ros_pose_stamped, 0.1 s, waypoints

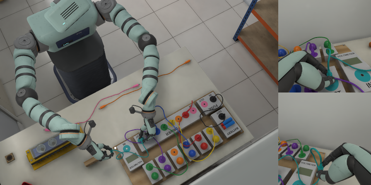R 805 -109 988, 11 62 -78, 99 -17 0, 1, tips 12 30 104, 13 51 105, 6 37 55. L 808 45 903, 12 -60 -79, -98 -18 -1, 0, tips 16 -30 104, 14 -48 106, 5 -38 53. Base. Camera 1077 -110 2180, -34 18 -92, 50 87 -1
right_pose: {position: {x: 0.8053, y: -0.1086, z: 0.9881}, orientation: {x: -0.720, y: -0.608, z: -0.255, w: 0.214}}
right_gripper: {position: 0.0013}
right_thumb: {thumb_x: 0.0117, thumb_y: 0.0303, thumb_z: 0.1041}
right_index: {index_x: 0.0134, index_y: 0.0508, index_z: 0.1051}
right_middle: {middle_x: 0.0059, middle_y: 0.0375, middle_z: 0.0555}
left_pose: {position: {x: 0.8083, y: 0.0445, z: 0.9035}, orientation: {x: 0.726, y: -0.607, z: 0.250, w: 0.203}}
left_gripper: {position: 0.0002}
left_thumb: {thumb_x: 0.0163, thumb_y: -0.0302, thumb_z: 0.1041}
left_index: {index_x: 0.0140, index_y: -0.0477, index_z: 0.1060}
left_middle: {middle_x: 0.0055, middle_y: -0.0383, middle_z: 0.0525}
base: {forward: 0.0000, left: 0.0000, turn_left: 0.000}

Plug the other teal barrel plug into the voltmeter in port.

right_pose: {position: {x: 0.8074, y: -0.1083, z: 0.9875}, orientation: {x: -0.720, y: -0.608, z: -0.255, w: 0.215}}
right_gripper: {position: 0.0007}
right_thumb: {thumb_x: 0.0130, thumb_y: 0.0353, thumb_z: 0.1031}
right_index: {index_x: 0.0137, index_y: 0.0455, index_z: 0.1042}
right_middle: {middle_x: 0.0058, middle_y: 0.0375, middle_z: 0.0547}
left_pose: {position: {x: 0.8074, y: 0.0426, z: 0.8925}, orientation: {x: 0.725, y: -0.609, z: 0.248, w: 0.206}}
left_gripper: {position: 0.0008}
left_thumb: {thumb_x: 0.0154, thumb_y: -0.0548, thumb_z: 0.0927}
left_index: {index_x: 0.0185, index_y: -0.0209, index_z: 0.0918}
left_middle: {middle_x: 0.0054, middle_y: -0.0383, middle_z: 0.0527}
base: {forward: -0.0001, left: -0.0002, turn_left: 0.000}
